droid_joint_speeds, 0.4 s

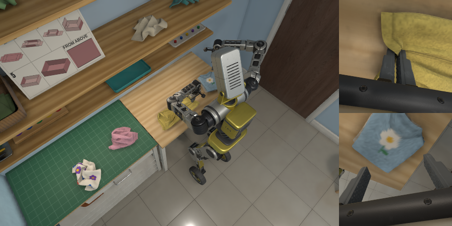R joints 117 63 -123 102 -80 79 -6, 435 -334 977, 1 0 -100, 65 -76 0, 88. L joints 68 -2 -101 76 -110 80 -97, 375 -66 775, -1 7 -100, 0 100 7, 5. Torso joints 422. Base. Camera -292 702 2303, 40 -31 -86, -64 -77 -3

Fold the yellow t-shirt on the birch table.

[0.00, 0.00, 0.00, 0.00, 0.00, 0.00, 0.00, 0.20, 0.01, -0.03, 0.00, -0.02, 0.01, 0.02, 0.01, 1.00, 0.000, 0.000, 0.000, 0.000]
